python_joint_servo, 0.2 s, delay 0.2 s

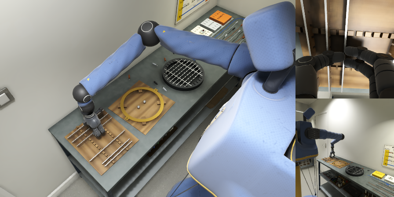R joints 88 -5 -114 77 -67 2 -5, 732 225 29, 0 0 -100, -100 4 0, 0, tips 0 -11 159, 15 9 160, -15 8 160. Torso joints 789. Camera 45 555 1233, 40 -47 -79, -76 -65 0
arm.servo_j([1.529, -0.080, -1.981, 1.344, -1.166, 0.042, -0.088])
arm.gripper.move(0.000)
arm.move_thumb(0.000, -0.011, 0.159)
arm.move_index(0.015, 0.009, 0.160)
arm.move_middle(-0.015, 0.008, 0.160)
torso.move(0.789)

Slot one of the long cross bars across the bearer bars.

arm.servo_j([1.532, -0.078, -1.979, 1.350, -1.168, 0.042, -0.086])
arm.move_thumb(0.000, -0.005, 0.154)
arm.move_index(0.015, 0.004, 0.157)
arm.move_middle(-0.015, 0.003, 0.157)
